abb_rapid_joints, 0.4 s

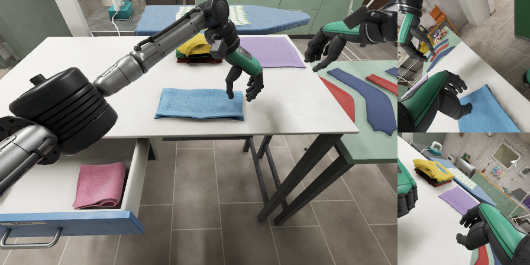R joints 80 68 -63 96 74 -53 19, 619 -314 1011, 18 11 -98, 96 18 20, 22, tips 15 28 124, 21 65 126, 4 65 126, -12 67 122, -28 69 109. L joints 84 -3 -63 46 87 -77 -51, 569 -120 939, 0 5 -100, 5 100 5, 35, tips 15 -22 124, 22 -72 125, 4 -72 125, -13 -72 122, -27 -75 109. Torso joints 235. Base. Head 0 42. Camera 141 0 1282, 65 0 -76, 0 -100 0
T_ROB_R: MoveAbsJ [79.7,67.6,-63.3,95.5,73.8,-52.9,19.1], vmax, fine, tool0;
T_ROB_R: g_MoveTo 22.3;
T_ROB_R: Set_thumb [14.9,27.9,124.0];
T_ROB_R: Set_index [20.9,65.1,125.6];
T_ROB_R: Set_middle [3.9,65.2,125.5];
T_ROB_R: Set_ring [-12.2,66.6,121.8];
T_ROB_R: Set_little [-27.9,68.6,109.2];
T_ROB_L: MoveAbsJ [84.5,-3.2,-63.0,45.6,87.2,-77.2,-50.6], vmax, fine, tool0;
T_ROB_L: g_MoveTo 34.7;
T_ROB_L: Set_thumb [15.3,-21.9,124.2];
T_ROB_L: Set_index [21.5,-71.6,125.1];
T_ROB_L: Set_middle [4.1,-71.7,125.1];
T_ROB_L: Set_ring [-12.6,-72.4,121.5];
T_ROB_L: Set_little [-26.9,-74.5,109.4];
Set_torso [234.9];
Set_base [0.0,0.0,0.0];
Set_head [-0.1,42.0];

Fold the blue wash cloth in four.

T_ROB_R: MoveAbsJ [79.6,67.6,-63.3,95.5,73.7,-52.7,19.1], vmax, fine, tool0;
T_ROB_R: g_MoveTo 22.9;
T_ROB_R: Set_thumb [15.0,27.6,124.0];
T_ROB_R: Set_index [20.9,65.0,125.6];
T_ROB_R: Set_middle [3.9,64.7,125.3];
T_ROB_R: Set_ring [-12.3,67.5,121.8];
T_ROB_R: Set_little [-27.8,68.4,109.1];
T_ROB_L: MoveAbsJ [84.9,-3.9,-66.1,43.1,90.7,-76.0,-54.0], vmax, fine, tool0;
T_ROB_L: Set_thumb [14.6,-22.5,124.2];
T_ROB_L: Set_index [21.5,-70.8,125.0];
T_ROB_L: Set_middle [4.2,-71.3,125.1];
T_ROB_L: Set_ring [-12.6,-72.5,121.5];
T_ROB_L: Set_little [-27.0,-74.7,109.4];
Set_torso [236.0];
